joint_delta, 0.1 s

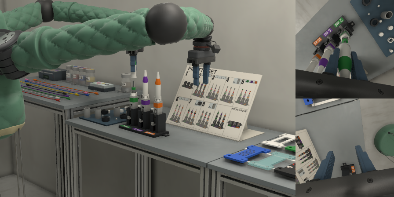R joints 123 66 -121 106 -79 85 -58, 726 -465 274, 0 0 -100, -100 -7 0, 46. L joints 105 26 -100 101 102 -84 25, 750 -27 272, 0 0 -100, 75 67 0, 23. Torso joints 707. Camera -619 -1731 591, 64 74 -20, 76 -65 0

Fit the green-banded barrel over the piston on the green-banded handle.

L498500499500498501500477
